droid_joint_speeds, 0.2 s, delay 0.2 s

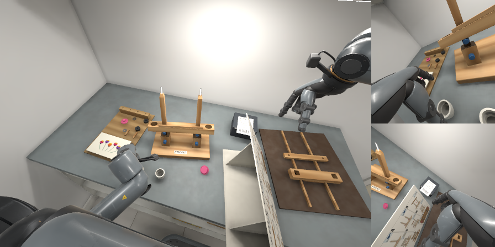R joints 101 81 -93 117 104 -70 53, 523 -191 336, -46 8 -88, 89 6 -46, 70, tips 17 -13 122, 29 103 124, 6 44 75, -13 40 67. L joints -30 30 -22 131 -23 -79 75, 367 319 77, 5 3 -100, -70 -71 -6, 70, tips 16 12 122, 29 -105 124, 6 -44 76, -13 -40 66. Torso joints 692. Base. Head 17 49. Camera 125 23 684, 63 19 -75, 29 -96 0

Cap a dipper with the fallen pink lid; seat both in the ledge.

[0.00, -0.01, 0.00, -0.01, 0.00, 0.00, 0.00, 0.27, 0.000, 0.000, 0.000, 0.000, 0.000, 0.000, 0.000, 0.000, 0.000, 0.000, 0.000, 0.000, 0.15, 0.00, -0.11, -0.02, 0.04, -0.11, -0.13, 0.37, 0.002, -0.054, 0.008, -0.002, 0.024, 0.005, 0.000, 0.000, 0.000, 0.000, 0.000, 0.000, 0.000, 0.000, 0.000, 0.00, 0.00, 0.00]
